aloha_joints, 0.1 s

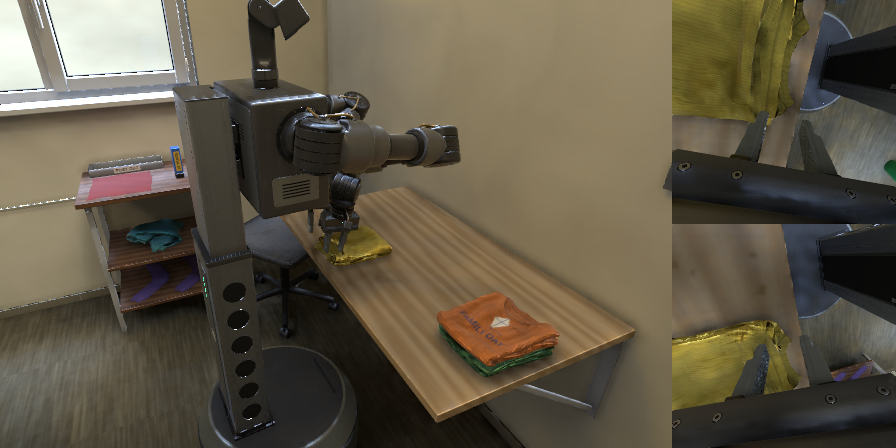R joints 81 -4 -116 137 -66 -26 138, 212 -34 67, -13 16 -98, -99 4 13, 38. L joints 83 6 -120 143 -65 -27 -54, 220 101 68, -13 -12 -98, -99 8 13, 38. Torso joints 719. Base. Camera -289 -1044 723, 40 80 -45, 89 -46 -1
[1.445, 0.099, -2.086, 2.490, -1.134, -0.474, -0.945, 0.34, 1.421, -0.067, -2.025, 2.386, -1.146, -0.457, 2.404, 0.34, 0.719, 0.000, 0.000, 0.000]

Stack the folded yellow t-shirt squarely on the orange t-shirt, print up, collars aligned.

[1.494, 0.139, -2.050, 2.473, -1.113, -0.394, -1.000, 0.34, 1.464, -0.029, -1.989, 2.381, -1.139, -0.391, 2.368, 0.34, 0.720, 0.000, 0.000, 0.000]
